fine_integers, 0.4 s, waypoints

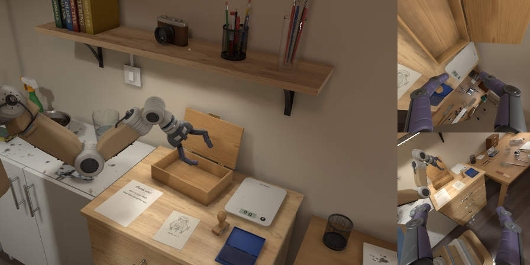R 336 -22 372, 35 76 -54, 74 -58 -34, 126, tips 0 -74 146, 0 74 147. L 472 651 204, 51 44 -74, 34 69 64, 59, tips 0 38 146, 0 -38 146. Camera 935 -263 889, -40 76 -51, 88 48 3
33554,-2213,37160,-21423,-8085,-8808,12610,0,-7438,14612,0,7362,14674,47209,65134,20446,7118,25113,8388,5920,0,3825,14612,0,-3755,14646

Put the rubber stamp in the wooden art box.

33569,-2240,37154,-21412,-8083,-8822,12610,0,-7436,14613,0,7361,14675,57017,54358,13063,10411,25368,5521,5972,0,3845,14614,0,-3787,14649
